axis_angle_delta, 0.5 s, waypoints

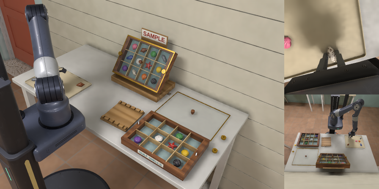R 282 336 819, 1 1 -100, -6 -100 -1, 27. Base. Camera -460 -880 1840, 64 47 -61, 61 -79 3

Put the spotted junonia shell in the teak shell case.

position: 0.0 -1.3 5.8; rotation: 0.33 -0.17 0.93 0.5; gripper: 2.3
base: 0.0 0.0 0.0
